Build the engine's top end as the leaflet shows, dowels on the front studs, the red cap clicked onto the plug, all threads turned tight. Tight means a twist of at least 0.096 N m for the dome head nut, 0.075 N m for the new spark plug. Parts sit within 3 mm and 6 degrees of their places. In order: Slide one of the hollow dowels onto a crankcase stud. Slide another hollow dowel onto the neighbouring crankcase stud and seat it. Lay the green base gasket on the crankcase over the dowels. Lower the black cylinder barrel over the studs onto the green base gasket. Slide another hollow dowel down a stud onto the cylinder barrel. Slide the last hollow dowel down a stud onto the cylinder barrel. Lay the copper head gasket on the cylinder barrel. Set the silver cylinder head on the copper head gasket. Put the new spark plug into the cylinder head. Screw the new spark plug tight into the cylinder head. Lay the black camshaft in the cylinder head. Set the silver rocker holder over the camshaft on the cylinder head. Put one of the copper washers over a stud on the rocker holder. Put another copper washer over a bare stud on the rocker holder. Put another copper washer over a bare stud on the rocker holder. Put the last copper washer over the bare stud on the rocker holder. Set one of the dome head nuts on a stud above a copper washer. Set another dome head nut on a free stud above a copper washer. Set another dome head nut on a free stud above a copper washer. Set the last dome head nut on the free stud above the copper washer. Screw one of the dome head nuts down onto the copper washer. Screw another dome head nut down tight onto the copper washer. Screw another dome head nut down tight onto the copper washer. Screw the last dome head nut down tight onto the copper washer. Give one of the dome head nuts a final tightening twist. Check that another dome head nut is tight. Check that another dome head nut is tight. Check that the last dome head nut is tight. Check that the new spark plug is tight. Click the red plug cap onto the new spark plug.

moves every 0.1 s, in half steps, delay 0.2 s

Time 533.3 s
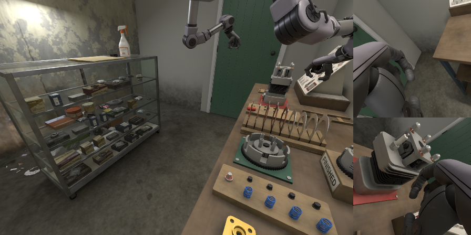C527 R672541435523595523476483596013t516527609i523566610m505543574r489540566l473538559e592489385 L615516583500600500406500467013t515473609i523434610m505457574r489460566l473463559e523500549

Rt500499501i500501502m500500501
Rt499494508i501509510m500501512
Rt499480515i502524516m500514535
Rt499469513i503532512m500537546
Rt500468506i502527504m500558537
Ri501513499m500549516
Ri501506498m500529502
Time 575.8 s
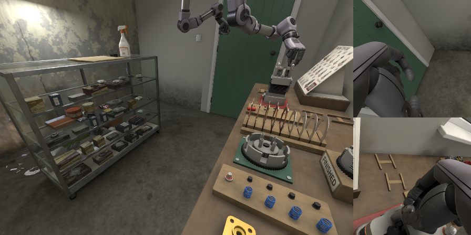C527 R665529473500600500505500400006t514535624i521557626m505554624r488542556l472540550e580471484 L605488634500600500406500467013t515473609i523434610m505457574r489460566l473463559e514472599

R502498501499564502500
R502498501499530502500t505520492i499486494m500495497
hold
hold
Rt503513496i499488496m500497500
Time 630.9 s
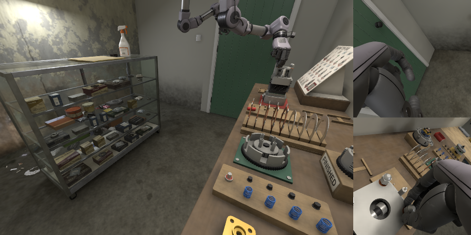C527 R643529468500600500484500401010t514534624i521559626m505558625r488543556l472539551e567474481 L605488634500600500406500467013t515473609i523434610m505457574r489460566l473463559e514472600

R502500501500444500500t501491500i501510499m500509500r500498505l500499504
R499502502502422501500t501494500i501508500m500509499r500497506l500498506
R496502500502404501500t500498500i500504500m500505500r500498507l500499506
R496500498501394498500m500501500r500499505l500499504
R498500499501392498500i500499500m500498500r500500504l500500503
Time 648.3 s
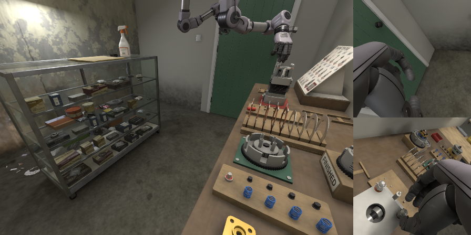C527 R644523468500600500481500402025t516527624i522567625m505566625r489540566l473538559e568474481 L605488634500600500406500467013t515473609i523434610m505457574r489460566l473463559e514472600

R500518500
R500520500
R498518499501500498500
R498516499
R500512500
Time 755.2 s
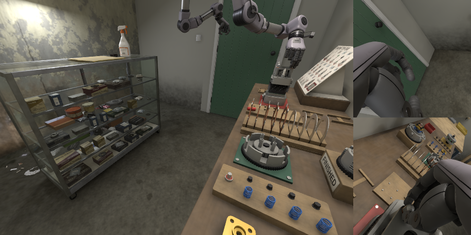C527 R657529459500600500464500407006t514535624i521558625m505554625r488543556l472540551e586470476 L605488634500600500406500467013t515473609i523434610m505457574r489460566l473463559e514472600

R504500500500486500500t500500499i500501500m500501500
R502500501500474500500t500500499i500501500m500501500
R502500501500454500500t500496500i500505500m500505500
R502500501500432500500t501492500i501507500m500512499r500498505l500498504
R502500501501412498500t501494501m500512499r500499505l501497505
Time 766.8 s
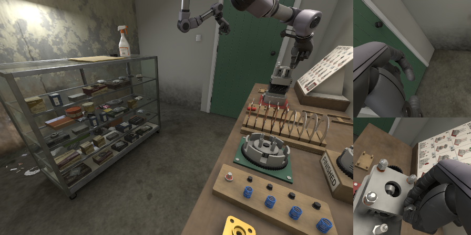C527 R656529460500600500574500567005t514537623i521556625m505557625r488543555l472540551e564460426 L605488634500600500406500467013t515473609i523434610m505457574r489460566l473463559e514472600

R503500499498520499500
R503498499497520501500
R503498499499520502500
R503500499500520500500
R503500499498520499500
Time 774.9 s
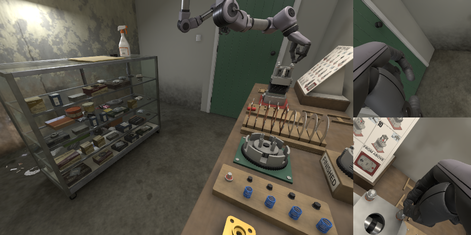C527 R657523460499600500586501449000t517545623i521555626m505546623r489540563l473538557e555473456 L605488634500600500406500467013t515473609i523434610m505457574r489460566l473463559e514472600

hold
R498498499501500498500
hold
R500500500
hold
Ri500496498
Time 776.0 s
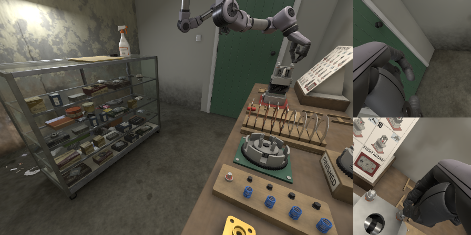C527 R657523460500600500586500449000t517543623i521555626m505549624r489541561l473538555e555473456 L605488634500600500406500467013t515473609i523434610m505457574r489460566l473463559e514472600

Rt500494500i500505500
Rt500499500i500500499
hold
hold
hold
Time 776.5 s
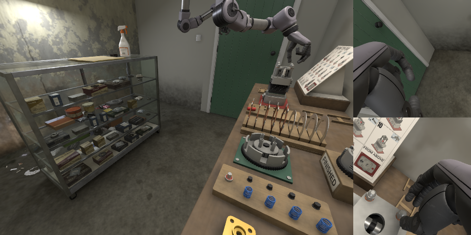C527 R657523460500600500586500449024t515527624i522566625m505567626r489540566l473537559e555473456 L605488634500600500406500467013t515473609i523434610m505457574r489460566l473463559e514472600

R500504500
R500508500
R500514500
R500518500
R498520499
R499520502
R500516500
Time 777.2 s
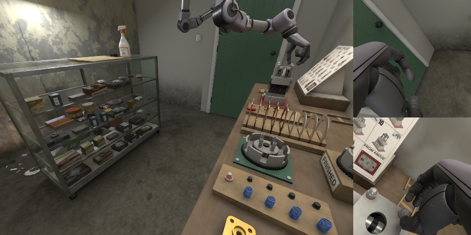C527 R657525460500600500586500449024t515527624i522566625m505567626r489540566l473537559e555473456 L605488634500600500406500467013t515473609i523434610m505457574r489460566l473463559e514472600

R500510500
hold
hold
R500502500
hold
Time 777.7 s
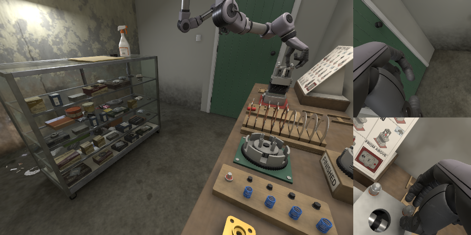C527 R657529460500600500586500449024t515527624i522566625m505567626r489540566l473537559e555473457 L605488634500600500406500467013t515473609i523434610m505457574r489460566l473463559e514472600

R500500500500496500500
R500500500500472500500
R498500499500450500500
R499498497500462500500
hold
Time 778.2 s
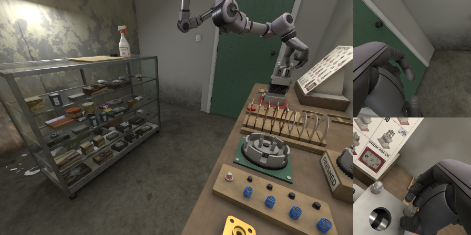C527 R657529460500600500590500457024t515527624i522566625m505567626r489540566l473537559e554473455 L605488634500600500406500467013t515473609i523434610m505457574r489460566l473463559e514472600

hold
hold
R500500500t500502500m500497500
Rt500506500i500497501m500494500
hold
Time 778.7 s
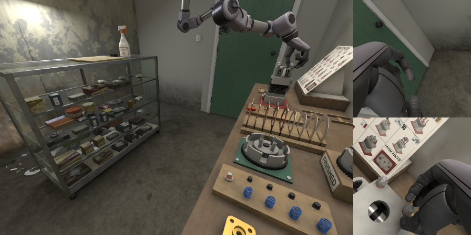C527 R657529460500600500596500473024t515527624i522566625m505567626r489540566l473537559e553471450 L605488634500600500406500467013t515473609i523434610m505457574r489460566l473463559e514472600

Rt500505500i500496500m500494499
Rt500505500i499494500m500494500
Rt500505500i499494500m500494500
Rt501500500i499494500m500499500
Rt501503499i500498499m500498499
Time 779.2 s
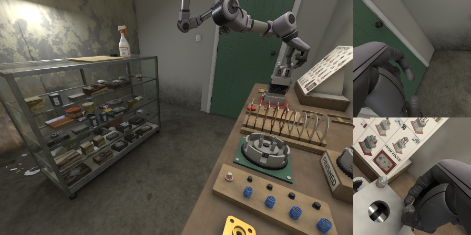C527 R657529460500600500596500473010t515534625i522560626m505558626r489540566l473537559e553471450 L605488634500600500406500467013t515473609i523434610m505457574r489460566l473463559e514472600

Rt502518494i499492497m500492496r500500498l500500499
Rt503529488i499486494m500486493r500500497l500500497
Rt503530487i499485494m500486493
Rr500500497
Rr500500497l500500498
Rl500500498
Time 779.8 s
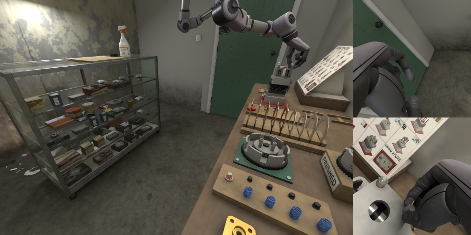C527 R657529460500600500596500473006t514536624i521558625m505556625r489540564l473537557e553471450 L605488634500600500406500467013t515473609i523434610m505457574r489460566l473463559e514472600

Rm500486493r500500497l500500498
Rl500501498
R502500501500506500500
R502500501500512500500r500501497l500501498
R502500501500514500500t505530486i499485494m500485492l500501498
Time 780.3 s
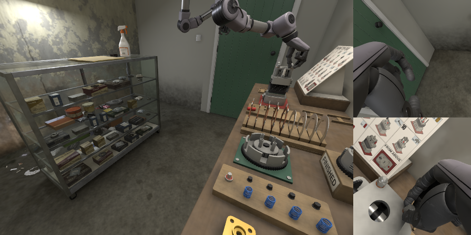C527 R657529460500600500596500472005t514536624i521558625m505556625r489540559l473538554e553471450 L605488634500600500406500467013t515473609i523434610m505457574r489460566l473463559e514472600

R503500499500516500500t506534484i499483493m500483491
R501500498500516500500t507537480i498481491m500482489r500501499l500501499
R501500498500514500500t507539479i498480491m500481489r500502499l500501499
R501500498500510500500
hold
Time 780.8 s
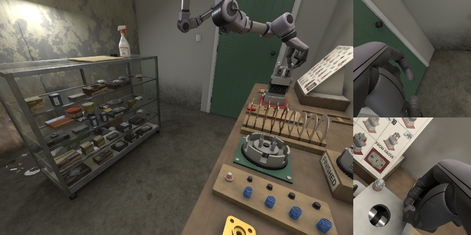C527 R657529460500600500591500458005t513536624i521557625m505556625r488542556l472540551e554473455 L605488634500600500406500467013t515473609i523434610m505457574r489460566l473463559e514472600

hold
R501500498500504500500
R501500498500508500500
R501500498500510500500t510539479
R501500498500510500500
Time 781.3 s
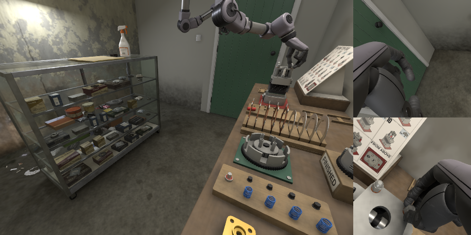C527 R657529460501600500589499455005t512536624i521557625m505556625r488543556l472540551e554473455 L605488634500600500406500467013t515473609i523434610m505457574r489460566l473463559e514472600

R501500498500508500500
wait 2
Rt508531486i499485494m500486493
Rt503511497i500495498m500495498
Rt499500500i500501500m500501500
Rt500499500
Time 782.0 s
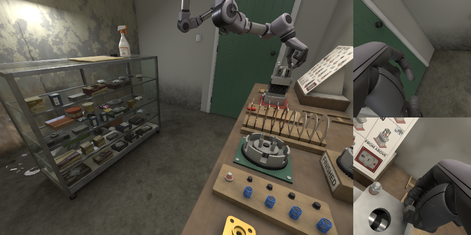C527 R657529460501600500586499449005t512536624i521557625m505555625r488543556l472540551e555473457 L605488634500600500406500467013t515473609i523434610m505457574r489460566l473463559e514472600

Ri500501500m500501500
Rt500500499m500501500
Rt500498499i500503500m500504500
Rt501495500i501506500m500508500r500499503l500499502
Rt502492500i501508500m500509500r500497506l501498505
Rt502495500i500505500r500497507l501498506
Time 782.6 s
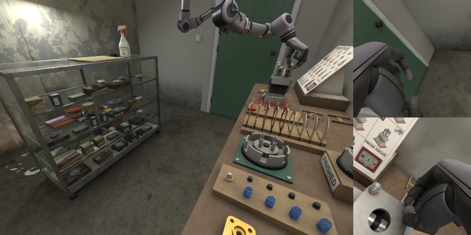C527 R657529459501600500586499449013t512532624i522560625m505559625r488543556l472540551e555473457 L605488634500600500406500467013t515473609i523434610m505457574r489460566l473463559e514472600

Rt502498500r500498506l500499505
Rt501501500r500500504l500500504
Rr500500503
hold
Rl500500501
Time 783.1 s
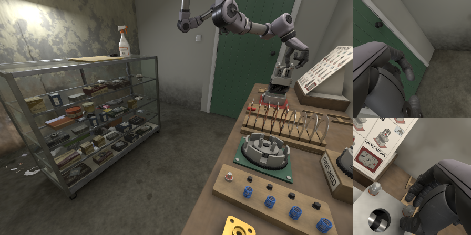C527 R657529459501600500586499449025t515527624i522566625m505567626r489540565l473538559e555473457 L605488634500600500406500467013t515473609i523434610m505457574r489460566l473463559e514472600

R500496500
R500492500
R500486500
R500480500501498503500
R499474502500494504500
R500468504499488506500
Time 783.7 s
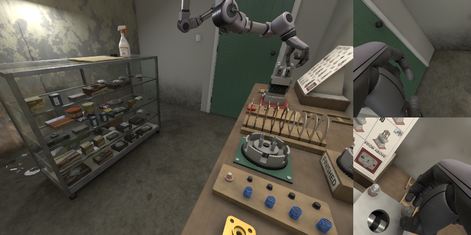C527 R657528460501600500586499449024t515527624i522566625m505567626r489540566l473538560e555473457 L605488634500600500406500467013t515473609i523434610m505457574r489460566l473463559e514472600

R500468509499480511500
R501470512499472517500
R500470515499462522500
R500472520500456524500
R499476522500450524500
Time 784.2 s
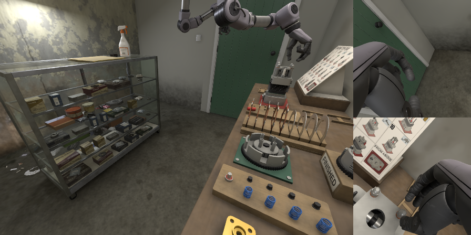C527 R656519462490599498594509466024t515527624i522566625m505567626r489540566l473538560e559472453 L605488634500600500406500467013t515473609i523434610m505457574r489460566l473463559e514472600

R498484523502444523500
R496492522504444520500
R497498521506442516500
R496500522507440514500
R495500520508440510500
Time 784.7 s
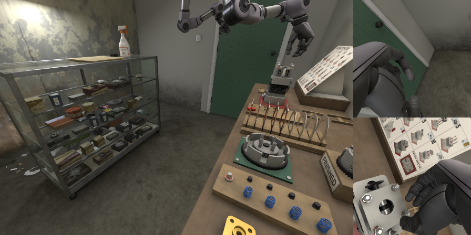C527 R655514467474596491596527509024t515527624i522566625m505567626r489540566l473538560e566471450 L605488634500600500406500467013t515473609i523434610m505457574r489460566l473463559e514472600

R494500522512440508500
R493500519513442506500
R493500519514440502500
R493500519516440499500
R492502518518440495500
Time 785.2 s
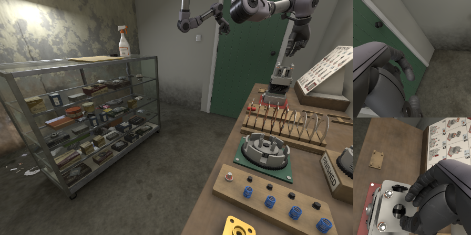C527 R654514472473595483572532561024t515527624i522566625m505567626r489540566l473538560e573469446 L605488634500600500406500467013t515473609i523434610m505457574r489460566l473463559e514472600

R492506518519442493500
R492512516518446491500
R492516516521448488500
R492518512518454489500
R494516508516462490500
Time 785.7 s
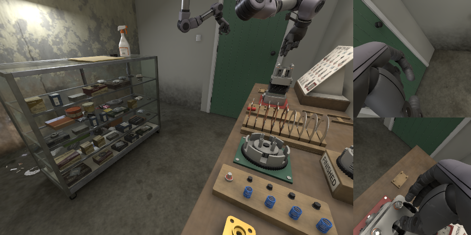C527 R652516477487598486530517594024t515527624i522566625m505567626r489540566l473538560e576466442 L605488634500600500406500467013t515473609i523434610m505457574r489460566l473463559e514472600

R496514509513470491500
R497512505510476493500
R497508505509484495500
R498506504505492498500
hold
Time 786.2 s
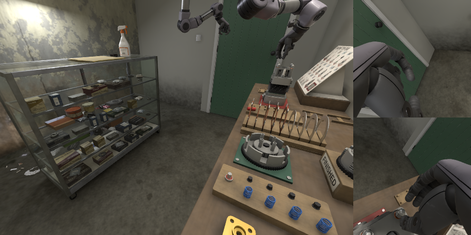C527 R651520481499600498495502600024t515527624i522566625m505567626r489540566l473538560e577465440 L605488634500600500406500467013t515473609i523434610m505457574r489460566l473463559e514472600

R500500500500498500500
hold
hold
R500504500500504500500
R500508500500506500500
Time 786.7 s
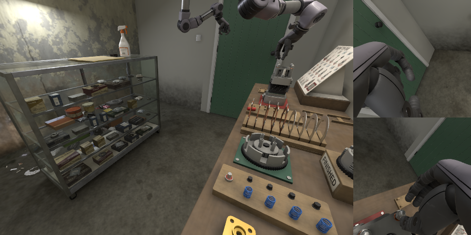C527 R651521481500600500493500600024t515527624i522566625m505567626r489540566l473538560e578465440 L605488634500600500406500467013t515473609i523434610m505457574r489460566l473463559e514472600

R500514500500510500500
R502516501500514500500
R500516500500512500500
R500516500500510500500
R500518500
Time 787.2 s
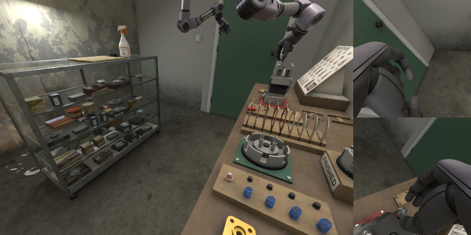C527 R651523481500600500500500600024t515527624i522566625m505567626r489540566l473538560e576466441 L605488634500600500406500467013t515473609i523434610m505457574r489460566l473463559e514472600

R499516502500504500500
R499512502
R500510500500502500500
hold
hold
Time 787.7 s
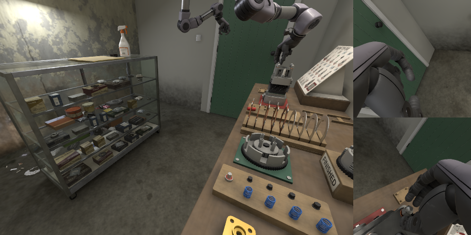C527 R651527481500600500505500600024t515527624i522566625m505567626r489540566l473538560e575467442 L605488634500600500406500467013t515473609i523434610m505457574r489460566l473463559e514472600

R500500500
hold
Rt500502500i500498500m500498500
Rt500505500i500495500m500494500
hold
Rt500504500i499495500m500494500
Rt500504500i499495500m500494500
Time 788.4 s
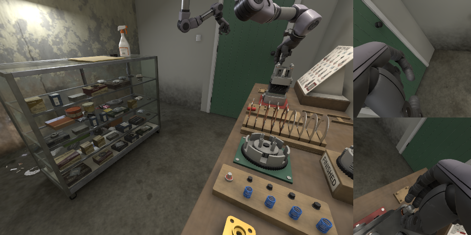C527 R651528481500600500506500600016t515531624i522562625m505562626r489540566l473538560e575467442 L605488634500600500406500467013t515473609i523434610m505457574r489460566l473463559e514472600

Rt500504500i499495500m500494500
Rt500504500i499494500m500494500
Rt501504499i500497499m500498499
Rt502512496i500494497m500495497r500501498l500500498
Rt502520492i499490495m500492494r500500497
R500500500500502500500t502521492i499489496m500491495r500500497l500500497
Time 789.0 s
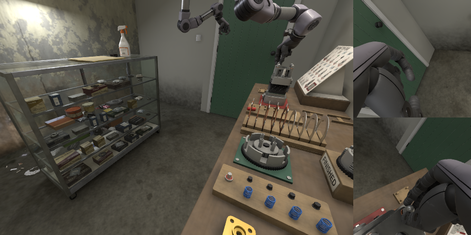C527 R651528481500600500506500600009t515533625i521558626m505556626r489540566l473538560e575467442 L605488634500600500406500467013t515473609i523434610m505457574r489460566l473463559e514472600

R500500500500510500500i499488496m500490495r500500497
R499500502500522500500r500500497l500500498
R499500502500544500500r500500497l500500498
R500500500500566500500m500491496r500501497l500500498
R502500501498586499500
